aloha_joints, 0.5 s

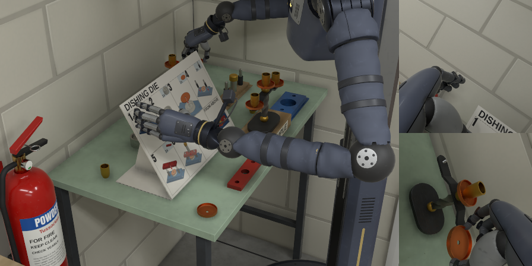R joints -35 41 24 109 33 -46 -6, 357 -528 143, 1 -31 -95, 100 3 0, 34, tips 15 13 124, 15 78 125, 6 45 63, -10 42 56, -22 41 51. L joints -9 42 -23 113 19 7 82, 476 133 303, 36 -91 -18, -90 -29 -32, 96, tips 15 12 123, 21 -106 124, 4 -106 125, -13 -107 122, -28 -104 102. Torso joints 943. Base. Camera 447 1398 989, -4 -86 -51, -100 6 -2
[-0.161, 0.725, -0.395, 1.978, 0.334, 0.122, 1.438, 1.00, 0.015, 0.012, 0.123, 0.021, -0.106, 0.124, 0.004, -0.106, 0.125, -0.013, -0.107, 0.122, -0.028, -0.104, 0.102, -0.609, 0.710, 0.423, 1.903, 0.568, -0.811, -0.113, 0.35, 0.015, 0.013, 0.124, 0.015, 0.078, 0.125, 0.006, 0.045, 0.063, -0.010, 0.042, 0.056, -0.022, 0.041, 0.051, 0.943, 0.000, 0.000, 0.000]

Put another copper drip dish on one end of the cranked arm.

[-0.163, 0.725, -0.394, 1.979, 0.335, 0.123, 1.438, 1.00, 0.015, 0.012, 0.123, 0.021, -0.106, 0.124, 0.004, -0.106, 0.125, -0.013, -0.107, 0.122, -0.028, -0.104, 0.102, -0.466, 0.765, 0.391, 1.799, 0.573, -0.872, -0.075, 0.19, 0.016, 0.028, 0.122, 0.017, 0.063, 0.123, 0.006, 0.045, 0.063, -0.011, 0.042, 0.057, -0.022, 0.042, 0.051, 0.943, 0.000, 0.000, 0.000]
